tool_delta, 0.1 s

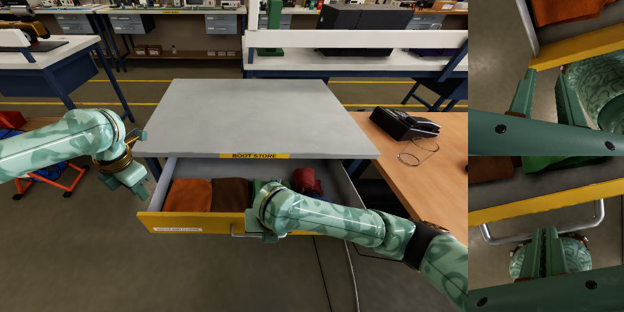R 82 504 203, 0 98 20, 100 0 0, 3. L -252 408 261, 0 100 1, 86 0 -50, 24. Base. Head 0 46. Camera 1263, 0 72 70, 100 0 0

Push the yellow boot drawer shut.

R503500502500500500503 L500500500 B500500500
